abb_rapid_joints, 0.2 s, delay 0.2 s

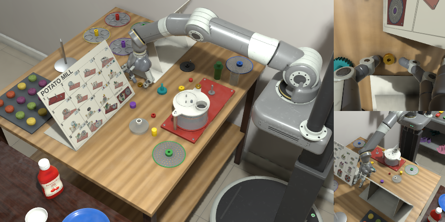R joints -12 73 -22 58 12 58 -29, 780 11 27, 5 0 -100, 100 0 5, 40, tips 0 -33 176, 30 119 162, 0 31 178, -30 124 157. Torso joints 893. Camera -149 1188 1373, 38 -58 -72, -84 -55 0
MoveAbsJ [-11.8,73.3,-22.2,58.5,12.4,58.5,-28.6], vmax, fine, tool0;
g_MoveTo 40.4;
Set_thumb [0.0,-32.6,175.7];
Set_index [30.3,118.8,162.1];
Set_middle [0.0,31.1,177.6];
Set_ring [-30.3,124.4,157.3];
Set_torso [892.7];

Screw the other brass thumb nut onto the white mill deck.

MoveAbsJ [-11.6,73.8,-22.1,58.2,12.5,58.0,-28.5], vmax, fine, tool0;
g_MoveTo 32.9;
Set_thumb [0.0,-28.4,175.5];
Set_index [30.3,124.3,156.5];
Set_middle [0.0,27.1,177.6];
Set_ring [-30.3,124.2,157.5];
